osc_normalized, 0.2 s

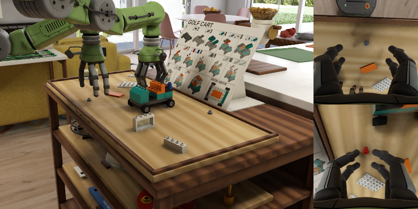R 614 84 47, 0 0 -100, -100 -1 0, 29, tips 19 -22 147, 18 24 147, -18 22 147, -18 -23 147. L 402 116 65, 0 0 -100, 0 100 0, 109, tips 18 62 147, 18 -63 147, -18 -64 147, -18 63 147. Base. Camera -14 -950 404, 50 80 -34, 85 -53 1

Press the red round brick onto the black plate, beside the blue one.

[-0.002, 0.001, -0.043, 0.000, 0.000, 0.000, 0.70, 0.000, 0.018, 0.006, 0.000, -0.033, -0.001, 0.000, -0.026, 0.006, 0.000, 0.033, -0.001, -0.004, 0.001, -0.122, 0.000, 0.000, 0.000, -0.51, 0.000, -0.028, -0.001, 0.000, 0.050, 0.002, 0.000, 0.048, 0.001, 0.000, -0.060, 0.002, 0.000, 0.000, 0.000]
